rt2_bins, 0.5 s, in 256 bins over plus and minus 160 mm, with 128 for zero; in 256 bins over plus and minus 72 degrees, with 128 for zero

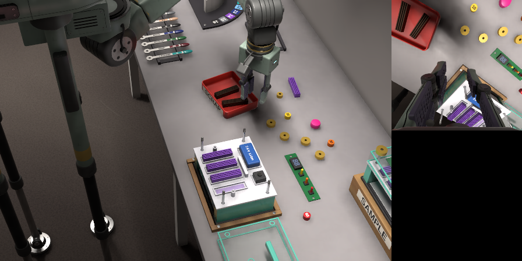R 553 -224 163, 0 0 -100, 61 -79 0, 34. Base. Camera 110 -1181 1135, 20 66 -73, 96 -28 0

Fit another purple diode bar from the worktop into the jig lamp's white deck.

0 197 188 128 128 129 165 182 128 128 128
